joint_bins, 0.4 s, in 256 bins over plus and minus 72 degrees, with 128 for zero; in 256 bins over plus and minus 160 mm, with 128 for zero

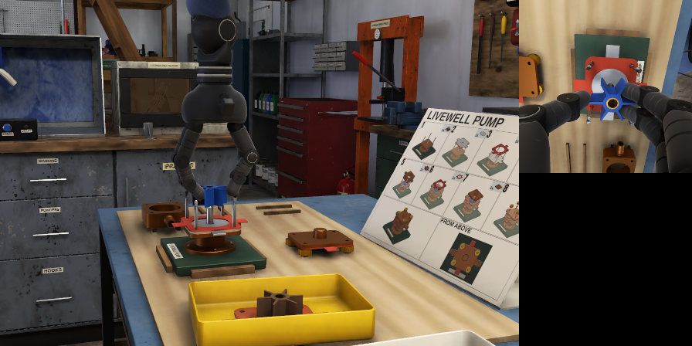R joints 115 19 -109 124 -68 14 25, 575 19 138, 0 0 -100, -98 20 0, 39, tips 0 -31 176, 15 29 178, -15 31 178. Torso joints 656. Base. Camera 152 -927 331, 47 87 -16, 88 -47 1

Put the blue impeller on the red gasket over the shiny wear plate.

127 128 128 128 128 127 128 41 128 128 128 128 128 128 128 128 128 128 128 128 128
